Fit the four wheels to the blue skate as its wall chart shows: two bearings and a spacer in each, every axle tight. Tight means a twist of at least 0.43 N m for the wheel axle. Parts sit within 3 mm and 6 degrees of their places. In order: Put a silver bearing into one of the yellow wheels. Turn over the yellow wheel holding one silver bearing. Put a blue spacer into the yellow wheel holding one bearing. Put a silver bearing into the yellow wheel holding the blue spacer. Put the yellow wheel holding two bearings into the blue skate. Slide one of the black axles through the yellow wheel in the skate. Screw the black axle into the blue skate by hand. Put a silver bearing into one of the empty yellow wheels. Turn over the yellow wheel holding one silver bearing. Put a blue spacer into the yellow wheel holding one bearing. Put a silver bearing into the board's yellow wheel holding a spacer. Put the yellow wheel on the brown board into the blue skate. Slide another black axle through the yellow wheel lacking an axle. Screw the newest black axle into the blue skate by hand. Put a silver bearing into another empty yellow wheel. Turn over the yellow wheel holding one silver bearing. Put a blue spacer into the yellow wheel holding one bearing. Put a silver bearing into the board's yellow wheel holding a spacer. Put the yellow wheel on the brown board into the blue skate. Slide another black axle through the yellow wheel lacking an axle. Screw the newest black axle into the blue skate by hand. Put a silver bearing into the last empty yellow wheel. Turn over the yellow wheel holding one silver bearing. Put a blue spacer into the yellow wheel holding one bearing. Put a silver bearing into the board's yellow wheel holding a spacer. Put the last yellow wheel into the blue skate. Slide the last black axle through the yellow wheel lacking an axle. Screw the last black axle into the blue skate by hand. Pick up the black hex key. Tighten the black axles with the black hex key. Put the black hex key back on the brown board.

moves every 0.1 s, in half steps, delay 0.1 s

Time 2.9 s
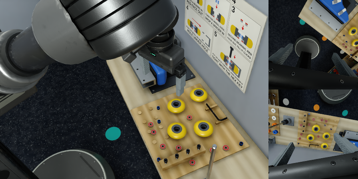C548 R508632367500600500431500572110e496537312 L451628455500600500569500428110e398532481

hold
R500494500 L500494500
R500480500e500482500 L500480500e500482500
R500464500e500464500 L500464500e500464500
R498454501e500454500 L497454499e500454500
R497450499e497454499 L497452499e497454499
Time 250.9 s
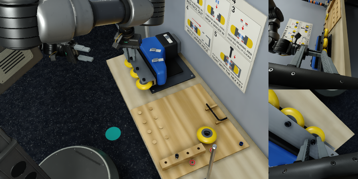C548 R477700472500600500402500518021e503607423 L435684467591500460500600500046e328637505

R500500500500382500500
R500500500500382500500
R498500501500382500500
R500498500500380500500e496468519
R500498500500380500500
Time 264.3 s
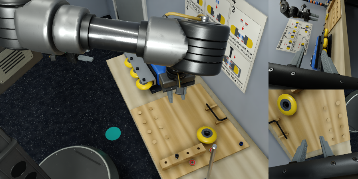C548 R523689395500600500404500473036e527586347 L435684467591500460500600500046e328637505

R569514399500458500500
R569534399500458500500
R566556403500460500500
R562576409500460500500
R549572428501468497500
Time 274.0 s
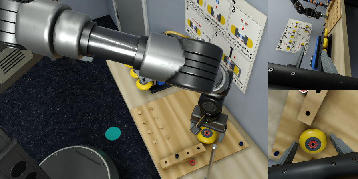C548 R546716374500600500412500548090e524596344 L435684467591500460500600500046e328636505

R500500500500500500460
R500498500500500500460
R500498500500500500490
R500498500500500500490
R498500501500500500490
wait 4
R498478501
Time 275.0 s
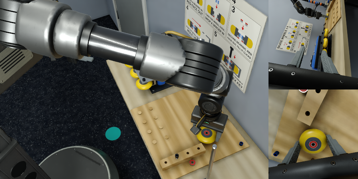C548 R546716374500600500412500548071e524596344 L435684467591500460500600500046e328636505

R494456505500496500500
R478430521500484500500
R460412542500470500500
R437404565500454500500
R422408581501442502500e509466509 L502500499
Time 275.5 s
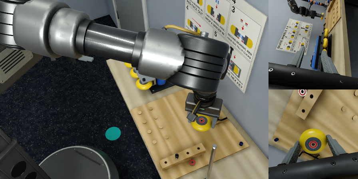C548 R539699380501600500406500534071e524589339 L435684467591500460500600500046e328636505

R417426585498436501500 L514500492
R416446588498434501500 L532498479
R416472588498436501500 L557498461
R416490588499436503500 L579498447
R415500588501436502500 L589498440
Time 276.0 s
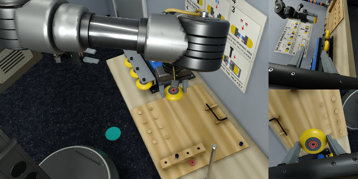C548 R516684404500600500403500475071e527585349 L444684461591500459500600500046e334639503

R415500588500436500500 L590498438
R416500588500436500500e498518619 L585498440e578514454
R416498586500436500500e488512621 L578496448e574508456
R420498582500438500500e483504619 L559498461
R431498570500444500500e479492610 L537498475
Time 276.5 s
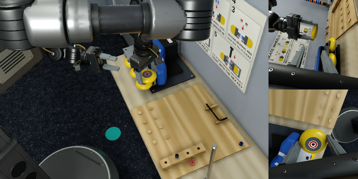C548 R493684427500600500436500423071e527591380 L467683445591500459501600500046e355643491

R450498551500460500500 L517500488
R468498532500476500500
R486500513501488502500
hold
hold
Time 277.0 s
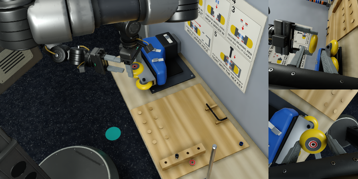C548 R484684437500600500459500409071e523591398 L471683443591500460500600500046e359644487

hold
R498498501 L509500496
L524498489
L541498479
L550500475
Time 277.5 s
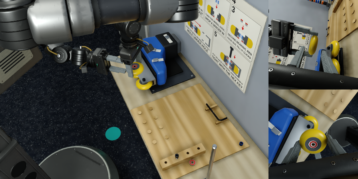C548 R484684437500600500459500409071e523591398 L474683441591500459500600500046e361644486

L543500479
L527500488
L513498494
hold
hold
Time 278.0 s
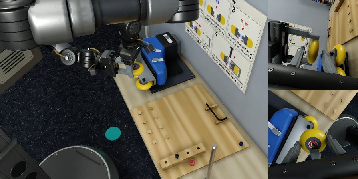C548 R484684437499600500459500409071e523591398 L483683437591500459500600500046e369644478

R500500500 L500500500498500501460
L500500500498500501460
L500500500500500500460
L498500501500500500460
L500500500500500500472
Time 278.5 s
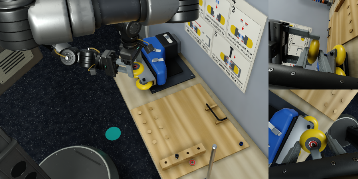C548 R484684437499600500459500409071e523591398 L483683438591500459500600500024e369644478

L500500500
hold
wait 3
R500500500499500498523
hold
hold
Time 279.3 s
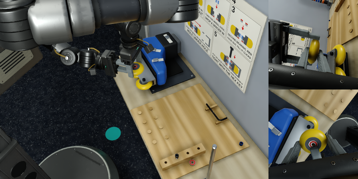C548 R484685437500600500459500409071e523591398 L483683438591500460500600500024e369644478

hold
hold
hold
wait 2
L500500500485500507500
L500500500458500519500
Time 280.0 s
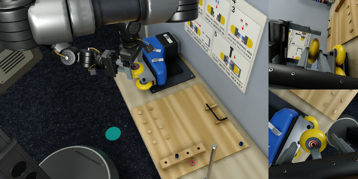C548 R484685437500600500459500409094e523591398 L483683438591500459500600500024e369644478

L497500499431500531500
L497498499409500541500
R499498498 L498498501400500545500e482516488
L500500500396500546500
L500500500395500549500
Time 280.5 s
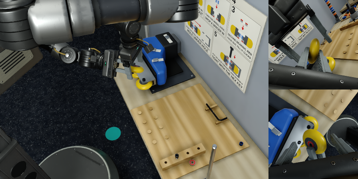C548 R484684437500600500459500409094e523591398 L483683437591500460473573438024e365648476

L500500500395500549500
L500498500396500546500
L500498500396500546500
L500498500394500547500e494512476
L500500500396500546500
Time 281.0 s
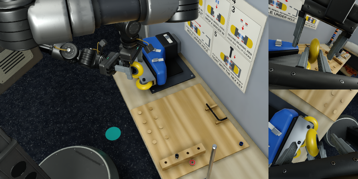C548 R484684437500600500459500409094e523591398 L483683438591500460461472412024e361654469

L499500498396500546500
L498500501394500547500
L500498500405500542500
L499498498427500533500
R500500500500500500460 L500500500454500520500
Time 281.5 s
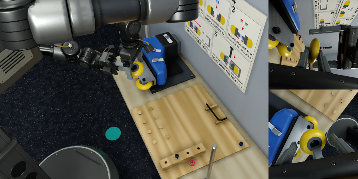C548 R484684437500600500459500409094e523591398 L483683437591500459491403479024e360657461

R500500500500500500460 L500500500480500509500
R500500500500500500460
R500500500500500500460
R500498500500500500460
R500498500500500500490
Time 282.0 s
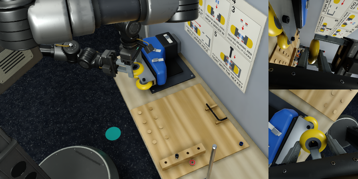C548 R484684437500600500459500409071e523591398 L483683437591500460501400501024e360657458

R500500500500500500490
R501500502500500500490
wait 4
L497500499501502497522
hold
hold
hold
